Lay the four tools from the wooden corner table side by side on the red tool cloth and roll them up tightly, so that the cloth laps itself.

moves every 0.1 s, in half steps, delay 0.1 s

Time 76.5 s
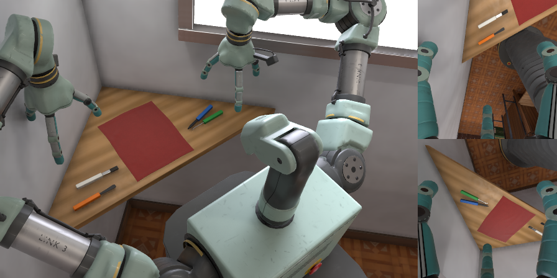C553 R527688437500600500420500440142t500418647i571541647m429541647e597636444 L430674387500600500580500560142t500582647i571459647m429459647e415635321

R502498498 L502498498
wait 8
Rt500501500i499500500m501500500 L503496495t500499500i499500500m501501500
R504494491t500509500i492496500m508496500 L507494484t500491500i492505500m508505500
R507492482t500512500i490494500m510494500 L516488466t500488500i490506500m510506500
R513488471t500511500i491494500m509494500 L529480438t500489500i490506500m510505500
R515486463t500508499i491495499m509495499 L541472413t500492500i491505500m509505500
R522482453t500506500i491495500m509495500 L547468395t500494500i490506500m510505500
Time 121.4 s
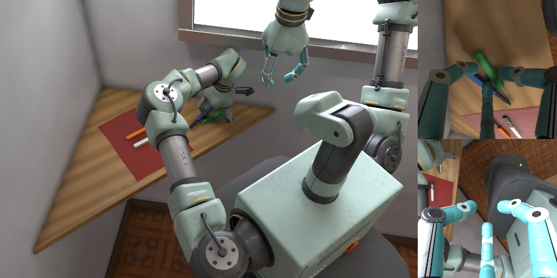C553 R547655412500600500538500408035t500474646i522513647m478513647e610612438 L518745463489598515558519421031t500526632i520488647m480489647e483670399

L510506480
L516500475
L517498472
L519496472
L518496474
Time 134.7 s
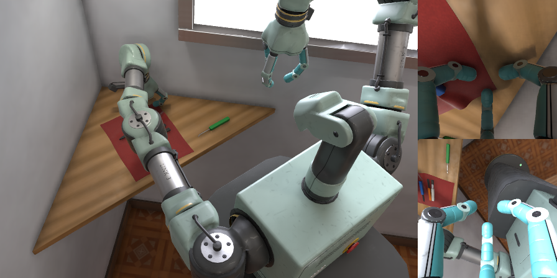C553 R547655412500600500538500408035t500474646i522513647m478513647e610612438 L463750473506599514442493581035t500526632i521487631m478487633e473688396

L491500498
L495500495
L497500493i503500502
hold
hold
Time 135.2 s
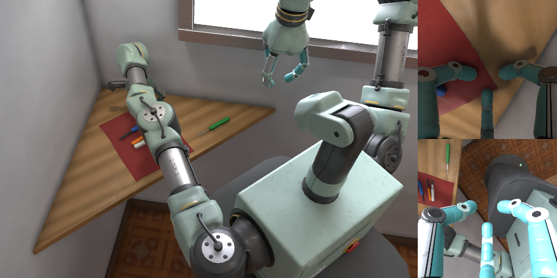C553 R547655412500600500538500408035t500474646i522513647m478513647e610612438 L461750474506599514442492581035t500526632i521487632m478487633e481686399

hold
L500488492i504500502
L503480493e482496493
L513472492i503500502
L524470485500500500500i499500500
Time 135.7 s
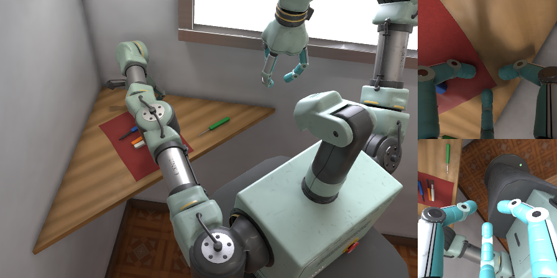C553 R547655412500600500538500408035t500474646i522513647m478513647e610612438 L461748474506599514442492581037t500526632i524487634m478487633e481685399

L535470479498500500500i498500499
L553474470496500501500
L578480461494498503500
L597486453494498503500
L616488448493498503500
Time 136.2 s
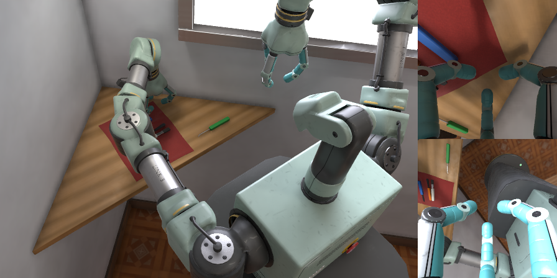C553 R547655412500600500538500408035t500474646i522513647m478513647e610612438 L472743469504599511441493581036t500526632i523487633m478487633e467685392

L634490442490500502500
L644490442489500504500
L648490444489498504500
L645494450491498504500
L636498456490498502500e563510533
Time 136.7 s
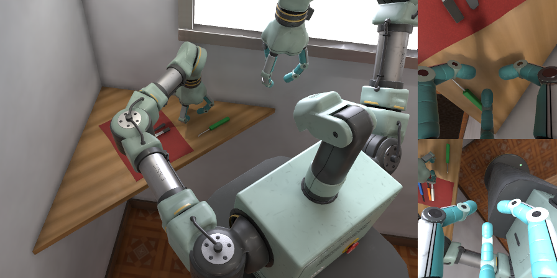C553 R547655412500600500538500408035t500474646i522513647m478513647e610612438 L503742458501600505440497580036t500526632i523487633m478487633e467685392

L608504468
L576506480
L541504490
hold
hold
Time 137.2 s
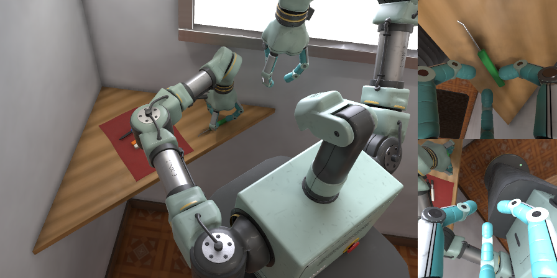C553 R547655412500600500538500408035t500474646i522513647m478513647e610612438 L522743453500600501440499580036t500526632i523487633m478487633e477687397

hold
hold
L502508498
L502518500498502500500
L502528500
L500532500
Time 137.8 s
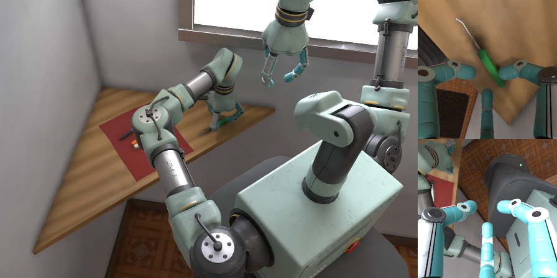C553 R547655412500600500538500408035t500474646i522513647m478513647e610612438 L523745453500600500440500580036t500526632i523487633m478487633e478688398

L500530498
L499522496
L499510496
L499502496
hold
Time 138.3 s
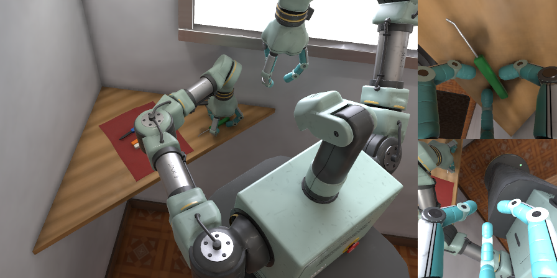C553 R547655412500600500538500408035t500474646i522513647m478513647e610612438 L523751453500600500441500580036t500526632i523487633m478487633e479691398

hold
Lt500495500i495502500m504503500
hold
Li495502500m505503500
Lt500497500i495503500m505503500
Lt500497500i495503500m505503500
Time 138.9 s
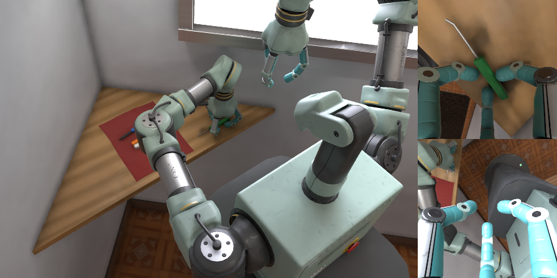C553 R547655412500600500538500408035t500474646i522513647m478513647e610612438 L523751453500600500441500580026t500521633i518489633m482490633e479692398

Lt500497500i495503500m505503500
Lt500496500i495503500m505503500
Lt500501500i495503500m503501500
Li495503499m500500499
Li495504499
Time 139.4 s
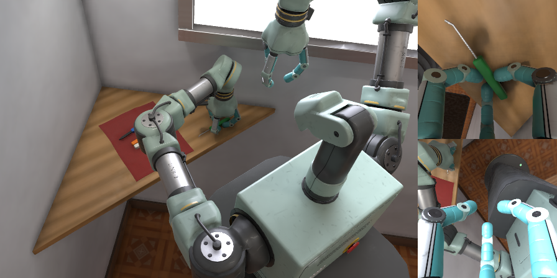C553 R547655412500600500538500408035t500474646i522513647m478513647e610612438 L523751453500600500441500580016t500520633i511493634m488492633e479691398

Lt500497499i498501498m503502498
Lt500494498i497502497m506504497
Lt500492496i495504495m508505495
Lm506504496
L500494498i495505496
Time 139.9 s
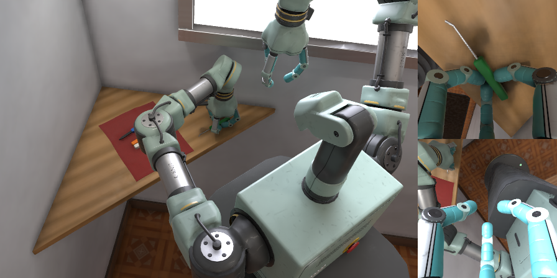C553 R547655412500600500538500408035t500474646i522513647m478513647e610612438 L523751453500600500441500580011t500518632i508493632m491493631e479692398

L500490498t500495497i495505496
L500484498
L501478496
L493470497
L479462498
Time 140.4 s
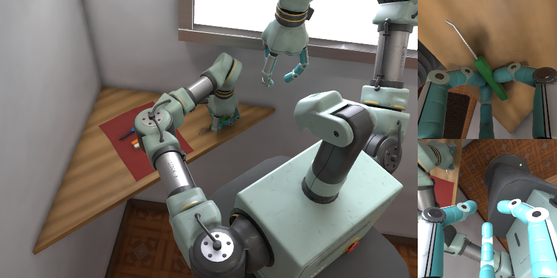C553 R547655412500600500538500408035t500474646i522513647m478513647e610612438 L523748453500600500441500580009t500518632i507493632m492493631e479690398

L451464501
L418474505
L391486506
L377494507
L375494507
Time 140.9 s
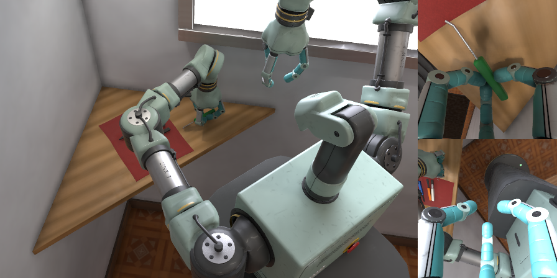C553 R547655412500600500538500408035t500474646i522513647m478513647e610612438 L507743454500600500441500580009t500518632i507493632m492493631e472685395

L375494507
L375494507
L375494507
L376494509500502502500
L376494509
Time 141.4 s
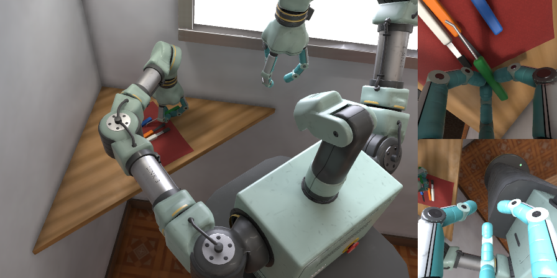C553 R547655412500600500538500408035t500474646i522513647m478513647e610612438 L479743456500600500441501580009t500518632i507493632m492493631e461683389

L385500507
L401512504
L429524501
L457532498
L485530495
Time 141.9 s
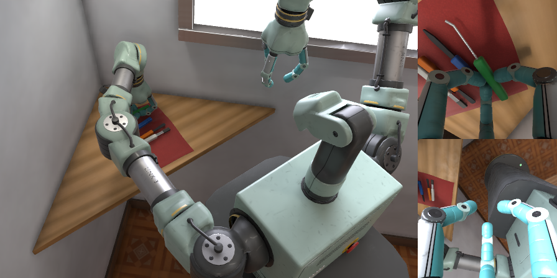C553 R547655412500600500538500408035t500474646i522513647m478513647e610612438 L456746458500600499441500581009t500518632i507493632m492493631e460683388

L504522487
L512512479e483520483
L517504472
L517500470
L519500470
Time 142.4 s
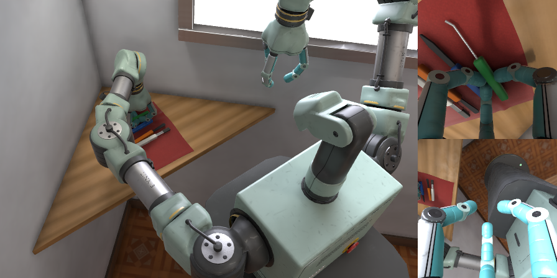C553 R547655412500600500538500408035t500474646i522513647m478513647e610612438 L458749455499600500441500581009t500518632i507493632m492493631e457686385

L518502474
L514504479
hold
hold
Li497505496m503504497
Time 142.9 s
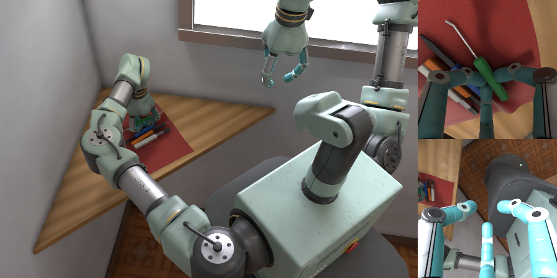C553 R547655412500600500538500408035t500474646i522513647m478513647e610612438 L460749451500600500441500581009t500518632i507494631m492494630e452687381

hold
hold
L501502496500500500500t500497499i499503499m501502499
L501500496t500499500i500500501m500500501
Lt500501500i501499500m498499500
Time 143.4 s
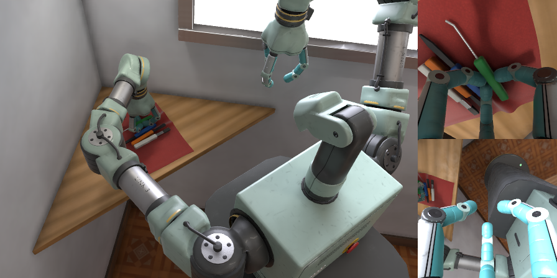C553 R547655412500600500538500408035t500474646i522513647m478513647e610612438 L460749451500600500441500581009t500519632i507494631m492494630e452687381

L501496496t500503500i503498500m497498500
L501484496t500504499i504498499m496498500
L498468498t500508501i512494500m489495501
L488456510502500502500t500506500i512495501m488495502
L476454523505500503500t500502500i510496501
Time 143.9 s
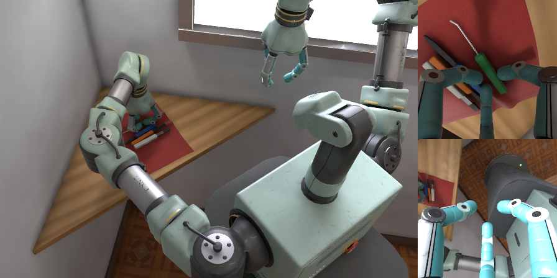C553 R547655412500600500538500408035t500474646i522513647m478513647e610612438 L460745452500600500441500581029t500527633i517489632m483489631e452684381

L469462528507500505500
L469472528507500505500
L479484518t500499500
L489492508
L498496500502502502500
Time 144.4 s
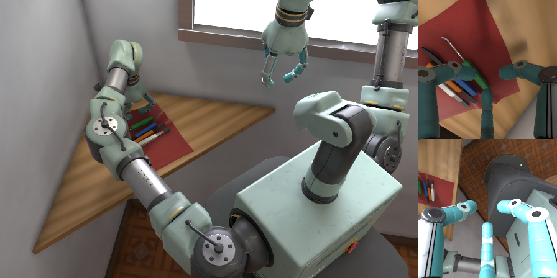C553 R547655412500600500538500408035t500474646i522513647m478513647e610612438 L454740457497600503441496581035t500526633i522487632m479487632e455680384

hold
hold
Li501500501m499500501
Lt500506506i506497506m493497506
Lt500519512i521488514m479488514
Lt500540515i533481515m467481515
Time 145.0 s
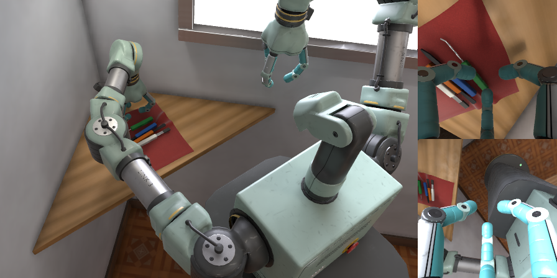C553 R547655412500600500538500408035t500474646i522513647m478513647e610612438 L454740457497600504442495581038t500527634i523486634m477487634e455680384

Lt500546508i538479508m463478508
Lt500534501
Lt500518498i517491498m483490498
Li508495498
Lt500502499
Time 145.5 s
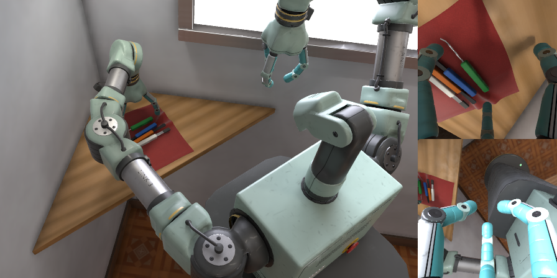C553 R547655412500600500538500408035t500474646i522513647m478513647e610612438 L454740457497600504442495581142t500581647i569461648m432460647e455680384

Lt500495500i499500499m501501499
Lt500490502i489506503m511506503
Lt500482505i482511506m518511506
Lt500482504i482511504m518511504
Lt500487502i481511503m518511503
Lt500492500i481511501m519511501
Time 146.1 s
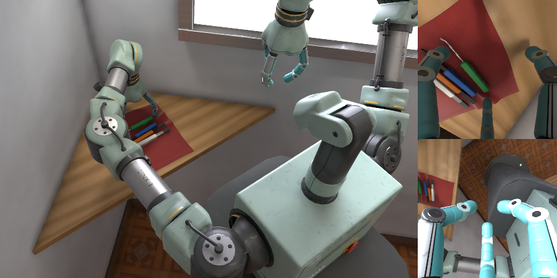C553 R547655412500600500538500408035t500474646i522513647m478513647e610612438 L454740457497600504442495581112t500564651i555468651m445468651e455680384

Lt500493500i481510500m519510500
Lt500493499i482510498m518510498
Lt500491498i482510497m518510497
Lt500490498i484509497m516509497
Lt500489497i486508497m514508497
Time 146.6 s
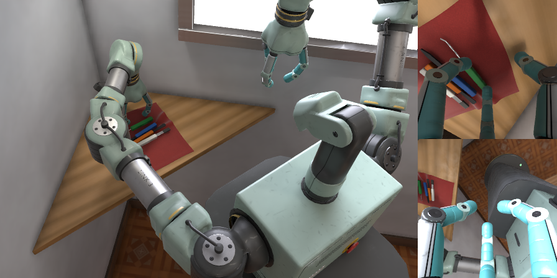C553 R547655412500600500538500408035t500474646i522513647m478513647e610612438 L454740457497600504442495581055t500549650i525485650m475485650e455680384

Lt500492497i488507497m512507497
hold
hold
L501508496
L503518493500498498500
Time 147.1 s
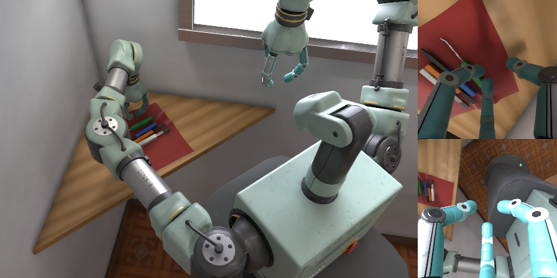C553 R547655412500600500538500408035t500474646i522513647m478513647e610612438 L454740457497600504442495581027t500539647i511493647m489493647e455681384

L502530491
L504530491
L510522486
L514510479
L518502474
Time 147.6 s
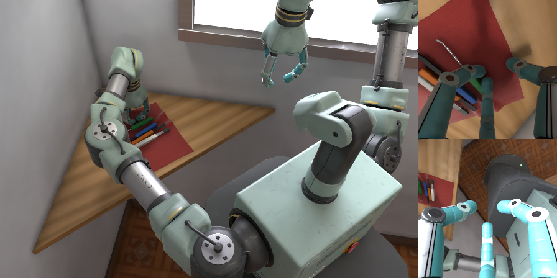C553 R547655412500600500538500408035t500474646i522513647m478513647e610612438 L455746456498600504441495581027t500539647i511494647m489494647e454684383

L517500472
L519498472
L517498472
L514496477
L507492484
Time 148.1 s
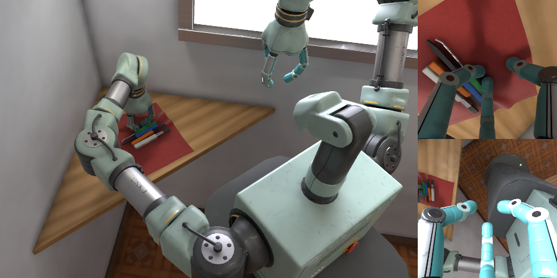C553 R547655412500600500538500408035t500474646i522513647m478513647e610612438 L459747451498600504441495581027t500539647i511494647m489494647e449685379

L503476493
L503460493
L511452473
L525452447498500498500
L536456422495500497500e462484460
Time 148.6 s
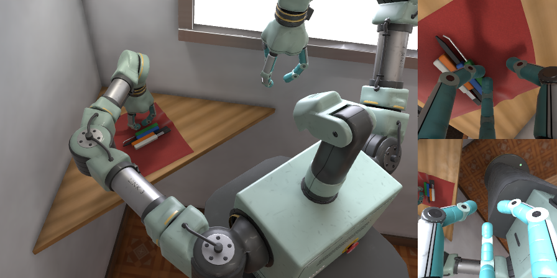C553 R547655412500600500538500408035t500474646i522513647m478513647e610612438 L461740447498600504441495581027t500539647i511494647m489494647e445681375

L543460413493500495500e464490458
L539466417
L532470433495500497500
L520482457
L510490480
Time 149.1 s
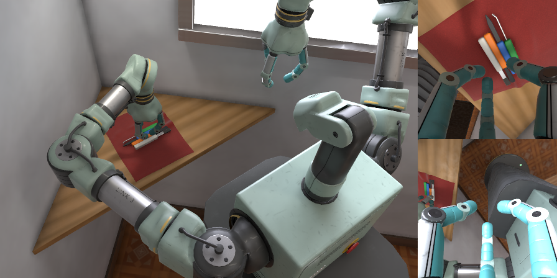C553 R547655412500600500538500408035t500474646i522513647m478513647e610612438 L468733431500600501441499581027t500539647i511494647m489494647e439678367

hold
hold
hold
Rt500487500i491495500m509495500
Rt500486500i493496501m507496501 L502498498
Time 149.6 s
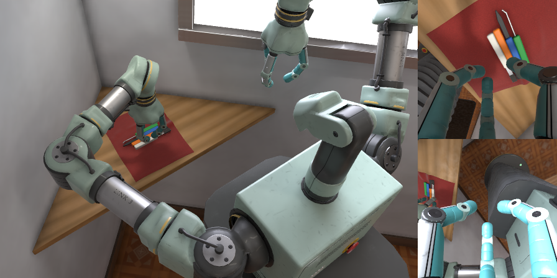C553 R547655412500600500538500408035t500474646i522513647m478513647e610612439 L469732429500600500441500581027t500539647i511494647m489494647e438678366

Ri492495500m508495500
Ri493496499m507496499
Ri495497499m505497499
hold
hold
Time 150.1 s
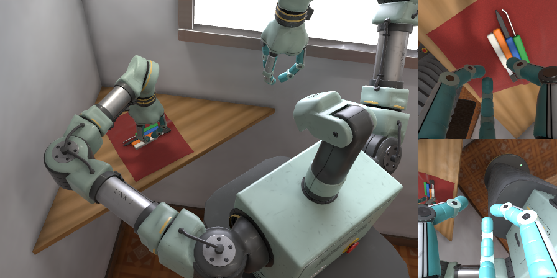C553 R547655412500600500538500408027t500460646i511506646m489506646e610612438 L469732429500600500441500581027t500539647i511494647m489494647e439678366

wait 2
Re503494493
Re512482477
Re519470462
Re522466453
Re519466450
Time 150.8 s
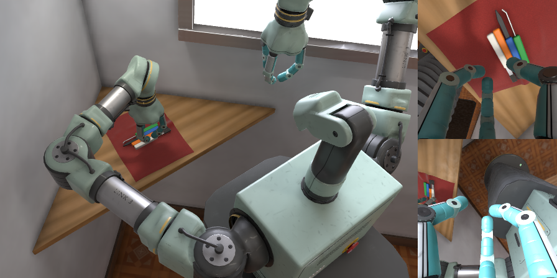C553 R547655412500600500538500408027t500460646i510506646m490506646e612609435 L469732429500600500441500581027t500539647i511494647m489494647e439678366

Re516466446
Re514466444
Re508474458
hold
hold
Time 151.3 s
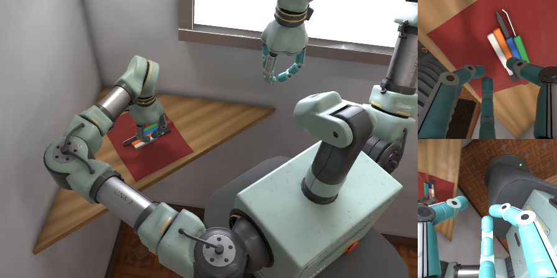C553 R547655412500600500538500408027t500460646i510506646m490506646e616602423 L469732429500600500441500581027t500539647i511494647m489494647e439678366

hold
R494512499500506500500e487508517 L501498496500494500500
R482528501500516500500e472518536 L500500492500484500500
R465556507500528500500e452530558 L501502486500472500500
R447578510500540500500e435530557 L501504482500464500500
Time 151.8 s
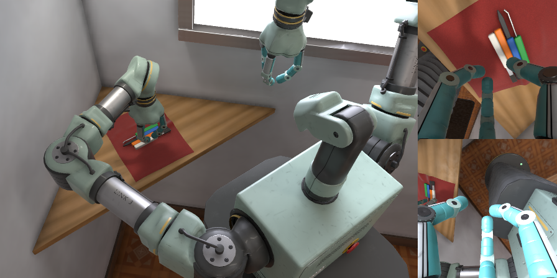C553 R546657412500600500535500406027t500460646i510506646m490506646e615602424 L469732429500600500438500579027t500539647i511494647m489494647e438678366

R435598512500548500500 L500506478500454500500
R431606513500554502500 L499506476500448500500
R429610513500556502500 L501506473500442500500
R431608513500556502500 L501506471500440500500
R429608513500556502500 L503506471500440500500
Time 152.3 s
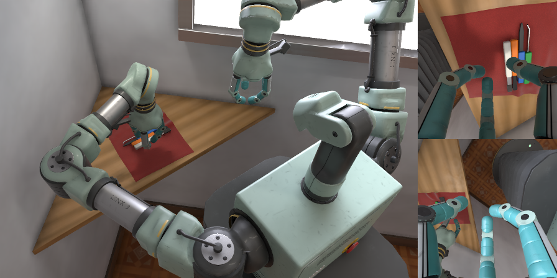C553 R532679416500600500499500400027t500460646i510506646m490506646e598608434 L469734424500600500415500552027t500539647i511494647m489494647e436682362

R429608513500556502500 L501508471500440500500
R429610513500556502500 L501508471498440500500
R430610515500556502500 L501508471498438500500
R432610515500556502500e400552509 L503508473500438500500
R432608515500556502500 L503508473500438500500
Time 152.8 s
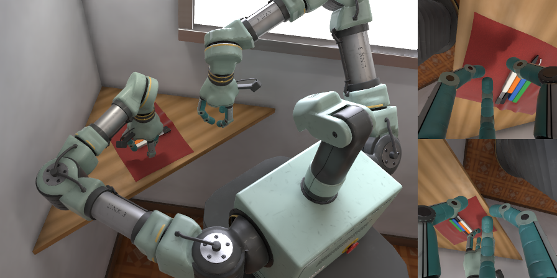C553 R515704419500600500457500410026t500460646i510506646m490506646e577616438 L469736418500600500400500507027t500539647i511494647m489494647e434688358

R432608515500556502500 L503508471500440500500
R432608515502554500500 L501508473500442500500
R437602514502548500500 L501512475500448500500
R445594512500540502500 L502514477500456500500
R459580510500526502500 L503516481498466500500e495516487
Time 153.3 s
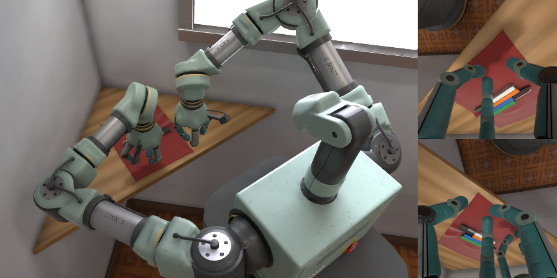C553 R499729422501600500424501435026t500460646i510506646m490506646e555630438 L469739412500600500408500462027t500539647i511494647m489494647e433694354

R473564507500514502500 L503516485500476500500e498512490
R484544503500506502500 L504516489500486500500
R492528501 L502514491
R496514499 L503508495
R500504500
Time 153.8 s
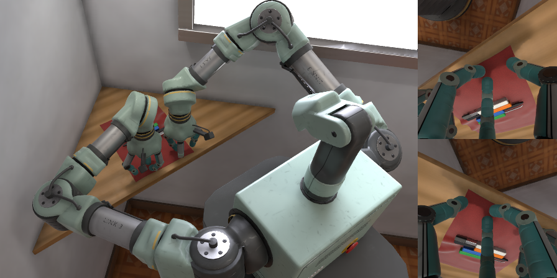C553 R492743424500600500416500445026t500460646i510506646m490506646e546641439 L469743409500600500416500446027t500539647i511494647m489494647e432697351

hold
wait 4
R504496501 L504498501
hold
hold
R504498499 L504496499
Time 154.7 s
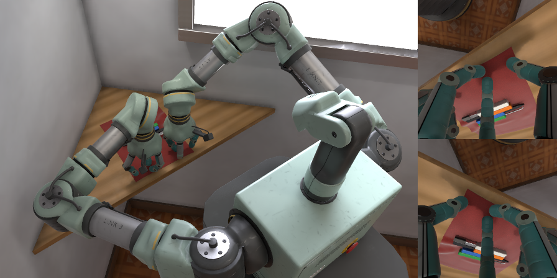C553 R492744424500600500416500445026t500460646i510506646m490506646e546641439 L469744409500600500416500446027t500539647i511494647m489494647e432697351

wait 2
R502500498500500502500 L500500500
R501506494499500504500 L498504500502498498500
R499510492 L494508501503498495500
R499512492499502504500 L494510501
R499510494 L496510501
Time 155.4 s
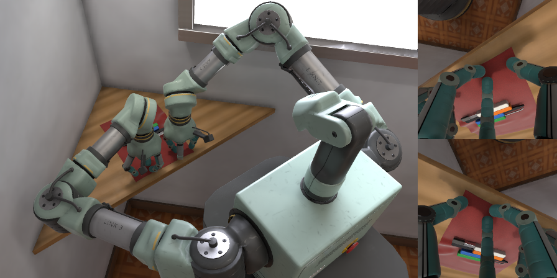C553 R492745423498600499416498445026t500460646i510506646m490506646e546642439 L469745410502600501416502445027t500539647i511494647m489494647e432699350

R502508498 L500508500
R502504500 L502506502
R502504500 L504504501
R502504500 L504504499
L504504499
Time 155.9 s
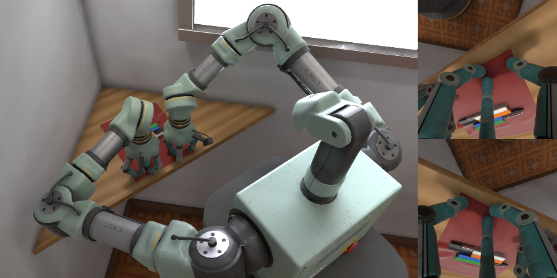C553 R491747423497600499416497446026t500460646i510506646m490506646e545643439 L468747410502600501416503445027t500539647i511494647m489494647e432700349

L502506500
L502504500
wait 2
Rt500504500i496498500m504498500 Lt500496501i495503500m505503500
R502502500498498502500
Rt500504501i496498500m504498500 L504504499502500498500t500495500i495503500m505503500
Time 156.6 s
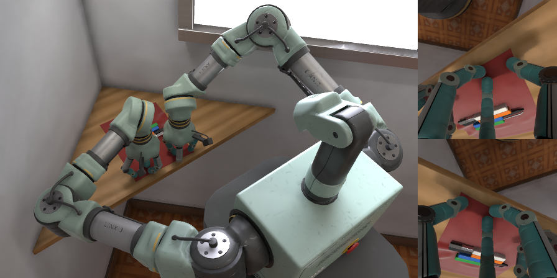C553 R491747423498600500416498446025t500461646i510506646m490506646e545643439 L468747410502600501416502445025t500539647i510494647m490494647e432700350

R504502499496500503500t500504501i496497500m504497500 L504504499t500494499i495504499m506504499
Ri496497500m504497500 L504504499501500496500t500494499i495504499m506503499
R502504500496500503500t500505500i495497500m505497500 Lt500495500i494503499m507503499
Rt500505500i494496499m506497499 L502504498502500498500t500496501i498500499m502500499
R502504500498500502500t500505500m506497499 Lt500496500
